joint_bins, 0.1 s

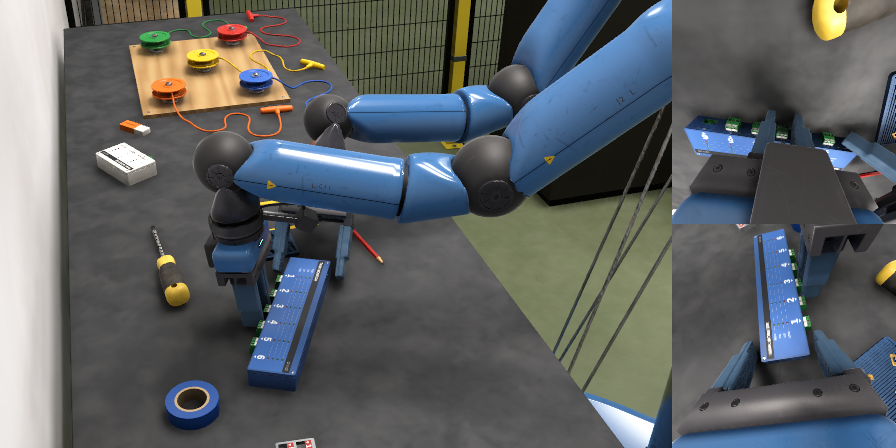R joints -23 26 72 39 -76 117, 569 137 872, 8 70 -71, 99 -11 0, 80. L joints 1 40 59 -1 -106 -8, 632 233 869, -12 1 -99, -12 -99 0, 25. Torso joints 670. Base. Camera 475 1090 1565, 5 -84 -54, -100 -6 0

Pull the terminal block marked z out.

128 128 128 128 128 128 130 128 127 129 128 128 128 67 128 128 128 128
